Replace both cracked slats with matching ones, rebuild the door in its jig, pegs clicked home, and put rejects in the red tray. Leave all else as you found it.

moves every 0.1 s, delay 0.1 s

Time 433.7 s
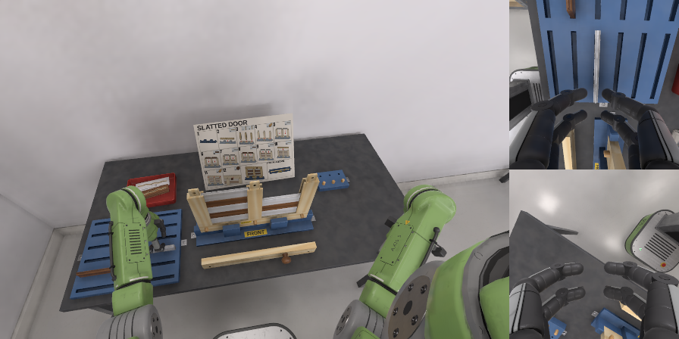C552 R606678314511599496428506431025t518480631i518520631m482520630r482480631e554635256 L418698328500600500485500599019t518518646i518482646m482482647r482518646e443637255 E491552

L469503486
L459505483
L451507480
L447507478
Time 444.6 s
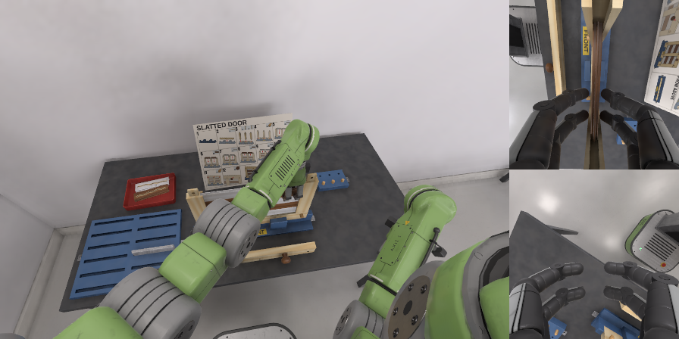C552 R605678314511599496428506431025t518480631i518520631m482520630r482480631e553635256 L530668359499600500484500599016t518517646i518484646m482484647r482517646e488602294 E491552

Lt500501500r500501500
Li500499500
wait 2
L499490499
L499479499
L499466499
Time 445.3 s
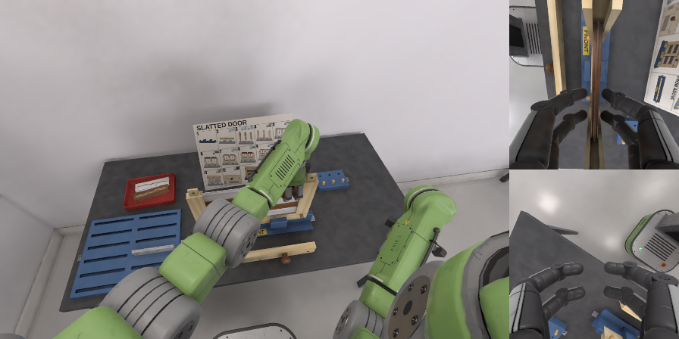C552 R605678314511599496428506431025t518480631i518520631m482520630r482480631e553635256 L530667359499600500484500599019t518518646i518482646m482482647r482518647e488602294 E491552

L498456498
L498448498
L494449497
L476464495
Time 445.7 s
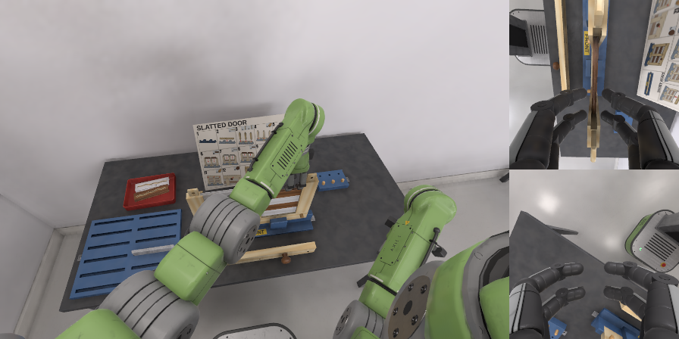C552 R605678314511599496428506431025t518480631i518520631m482520630r482480631e553635256 L529650359500600501484499599019t518518646i518482646m482482647r482518647e488596294 E491552

L456484492
Re501501501 L444495489e468508484
Re501502501 L442498489500501500500e468507483
L442499489
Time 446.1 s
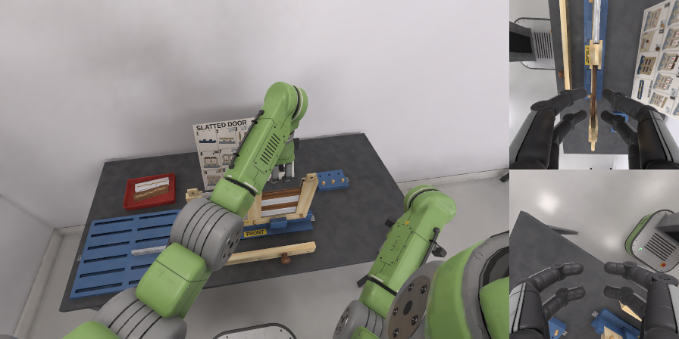C552 R605678314511599496428505431025t518480631i518520631m482520630r482480631e553636256 L514640357500600501484499599019t518518646i518482646m482482647r482518647e479596290 E491552

L443500489
L444500489
L444500490
L443499490
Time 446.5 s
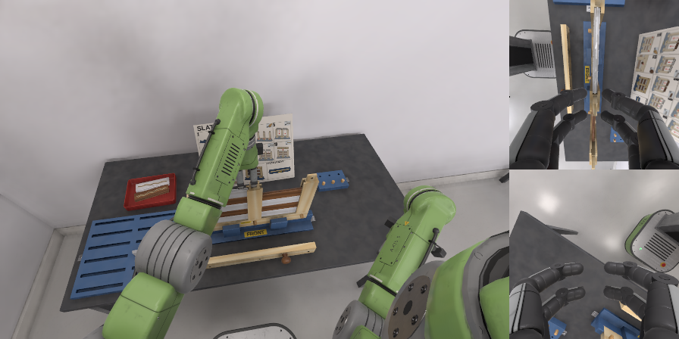C552 R605679314511599496428506431025t518480631i518520631m482520630r482480631e553636257 L491640353501600502485498599019t518518646i518482646m482482647r482518647e467599282 E491552

L442499489
L442500489
L443500489499501500500
L443500489e480503490
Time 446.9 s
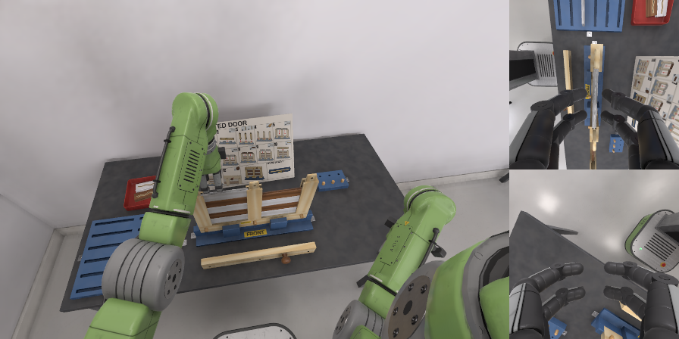C552 R605679314511599496428506431025t518480631i518520631m482520630r482480631e553636257 L468640349501600502485499599019t518518646i518482646m482482647r482518647e456600275 E491552

L444503489e481508492
Re499495499 L447511489e483513492
L450520488e485514490
L458531486e488517488
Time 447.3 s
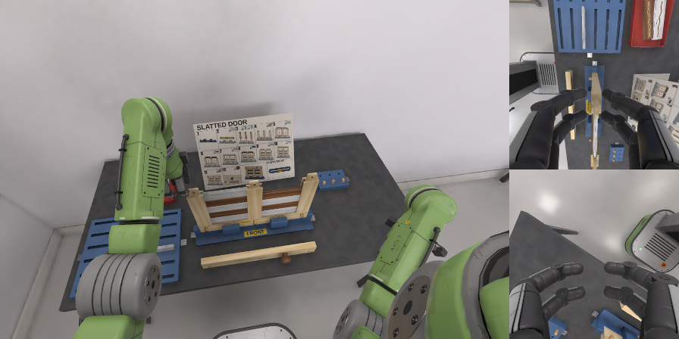C552 R605678314511599496428506431025t518480631i518520631m482520630r482480631e553635257 L445641345501600501486499599019t518518646i518482646m482482647r482518647e448603271 E491552

Re500502501 L466541486e491523486
L474546487
L479550487
L481551487
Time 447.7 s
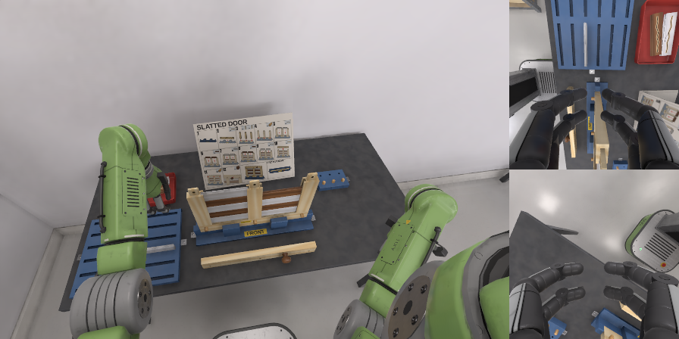C552 R605677314511599496428506431025t518480631i518520631m482520630r482480631e553634257 L430657340501600500486500599019t518518646i518482646m482482647r482518647e444611266 E491552

L482551488
L482551487500499501500
L482551487
L481551487
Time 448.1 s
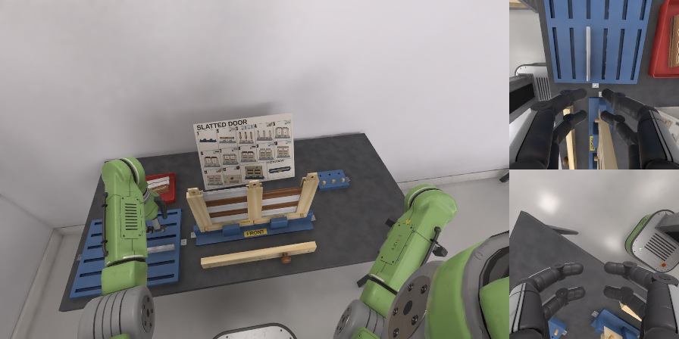C552 R605677314511599496428506431025t518480631i518520631m482520630r482480631e553634257 L422679335501600500485500599019t518518646i518482646m482482647r482518647e443621261 E491552

L482551488
L485549491
L489546493
L494539496
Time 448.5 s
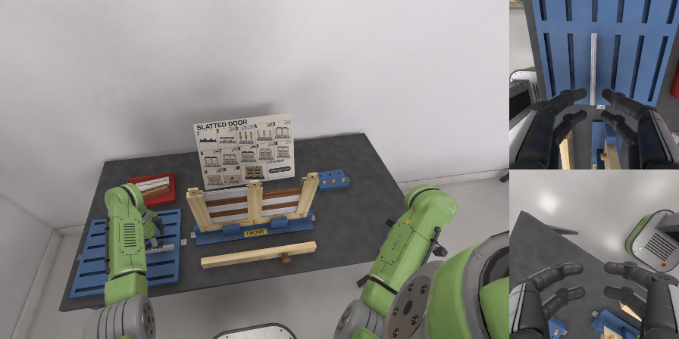C552 R605677314511599496428506431025t518480631i518520631m482520630r482480631e553634257 L415700330501600499485501599019t518518646i518482646m482482647r482518647e441629259 E491552

L498532498
L500525499
L501519499
L501510499
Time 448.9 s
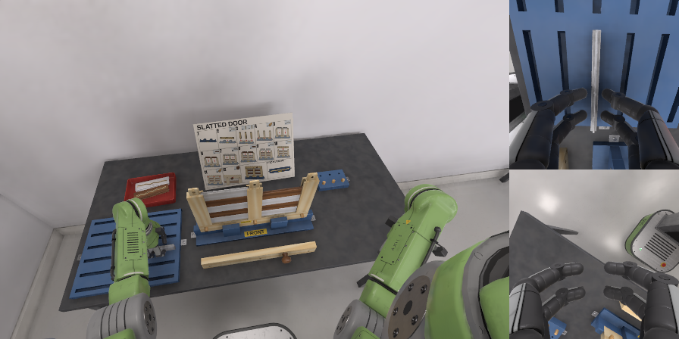C552 R605677314511599496428506431025t518480631i518520631m482520630r482480631e554634257 L413715329501600500485501599019t518518646i518482646m482482647r482518647e440632260 E491552

L500503499
hold
hold
hold
hold
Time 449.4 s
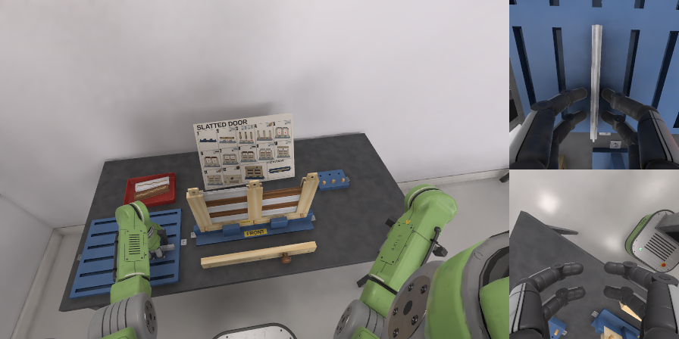C552 R605677314511599496428506431025t518480631i518520631m482520630r482480631e553634257 L413718329500600500485500599019t518518646i518482646m482482647r482518647e440633260 E491552

L501500500
L501500501
hold
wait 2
L500499498
